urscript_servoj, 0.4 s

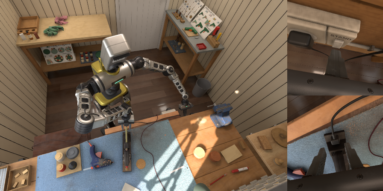R joints 114 26 -121 128 -97 72 -45, 348 -114 989, 22 -15 -96, 57 82 0, 42. L joints 52 56 -88 50 132 -28 -61, 529 463 773, 52 -23 -82, -39 -92 1, 0. Torso joints 472. Base. Camera 680 -348 2030, -38 42 -83, 65 76 9
servoj([1.9853, 0.4542, -2.1161, 2.2415, -1.6901, 1.2534, -0.7868]) # right
rq_move(158) # right
servoj([0.8994, 0.9855, -1.5290, 0.8765, 2.3087, -0.4962, -1.0709]) # left
rq_move(255) # left
set_torso([0.472])
set_base([0.000, 0.000, 0.0000])

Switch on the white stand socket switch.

servoj([1.9846, 0.4549, -2.1168, 2.2405, -1.6902, 1.2528, -0.7884]) # right
servoj([0.9168, 0.9432, -1.5289, 0.8262, 2.2930, -0.5111, -1.0573]) # left
